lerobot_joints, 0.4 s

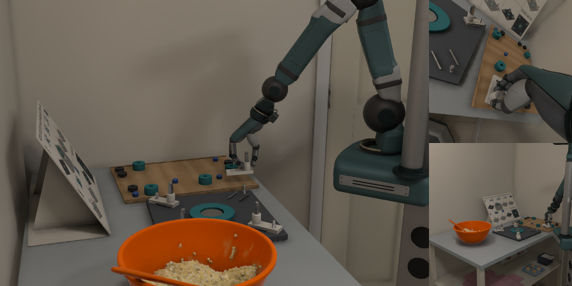R joints -22 7 139 7 0, 413 159 69, -16 -6 -99, 91 37 -17, 16, tips 16 30 124, 24 62 125, 7 60 125. Torso joints 609. Base. Camera -313 1590 606, 48 -83 -28, -86 -50 0
{"j1.pos": -21.9, "j2.pos": 7.0, "j3.pos": 138.7, "j4.pos": 7.0, "j5.pos": 0.0, "grip.pos": 16, "thumb_x.pos": 15.5, "thumb_y.pos": 30.2, "thumb_z.pos": 124.0, "index_x.pos": 24.1, "index_y.pos": 61.8, "index_z.pos": 125.3, "middle_x.pos": 6.7, "middle_y.pos": 60.2, "middle_z.pos": 125.4, "t1.pos": 609.1, "forward.pos": 0.0, "left.pos": 0.0, "turn_left.pos": 0.0}

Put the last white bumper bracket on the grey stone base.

{"j1.pos": -29.6, "j2.pos": 0.4, "j3.pos": 140.0, "j4.pos": 12.5, "j5.pos": -0.2, "grip.pos": 1, "thumb_x.pos": 16.1, "thumb_y.pos": 35.3, "thumb_z.pos": 122.9, "index_x.pos": 23.3, "index_y.pos": 58.3, "index_z.pos": 123.9, "middle_x.pos": 6.6, "middle_y.pos": 57.3, "middle_z.pos": 124.3, "t1.pos": 609.1, "forward.pos": 0.2, "left.pos": 0.0, "turn_left.pos": 0.0}
